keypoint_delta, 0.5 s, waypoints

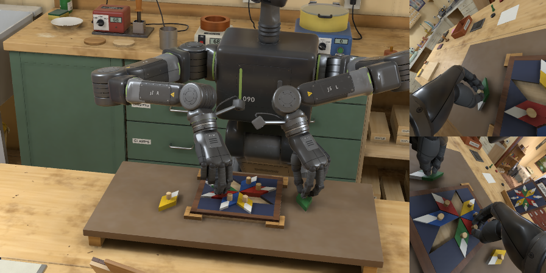R 51 785 1378, 0 100 0, 38 0 -93, 6, tips 15 36 125, 24 58 125, 6 55 125, -10 41 61, -21 40 56. L 258 793 1379, 0 100 0, -58 0 82, 6, tips 15 -35 124, 24 -54 126, 6 -57 125, -10 -40 62, -21 -40 56. Base. Camera 1730, 1 43 90, 100 -2 0

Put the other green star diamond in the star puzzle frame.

R499500500502500495498500505t501503499i499497499m501500500r500500500l501500500 L496455499505500497496500505t501496499i499502499m500501499r500500500l500500500 B500500500
